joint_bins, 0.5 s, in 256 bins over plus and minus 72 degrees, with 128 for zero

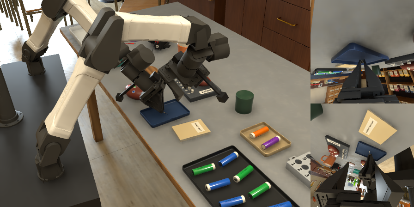R joints 5 37 67 75 52 -108, 502 -189 133, -4 62 -79, -92 -33 -21, 75. L joints 49 42 93 0 101 9, 443 -96 22, 60 -39 -70, 56 83 2, 9. Camera 133 -1031 720, 25 79 -56, 94 -33 -5

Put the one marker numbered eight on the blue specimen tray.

128 128 128 128 128 128 254 128 129 128 127 128 128 90
